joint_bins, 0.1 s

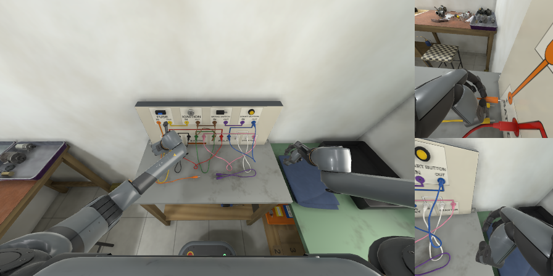R joints 55 107 -100 130 15 -32 130, 473 -352 167, 13 34 -93, 82 -57 -10, 11, tips 18 27 107, 26 66 109, 6 44 75, -13 40 67. L joints 25 23 -39 78 -3 -90 165, 629 263 53, 61 -1 -79, 34 -90 27, 0, tips 17 -38 107, 25 -54 109, 6 -45 64, -14 -43 57. Torso joints 747. Base. Head 0 49. Camera 128 1 699, 66 0 -75, 0 -100 0

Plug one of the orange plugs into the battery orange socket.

128 128 128 128 128 128 128 30 128 128 128 128 128 128 128 128 128 128 128 128 128 122 137 125 125 128 127 0 128 128 128 128 128 128 128 128 128 128 128 128 128 128 128 128 128 128
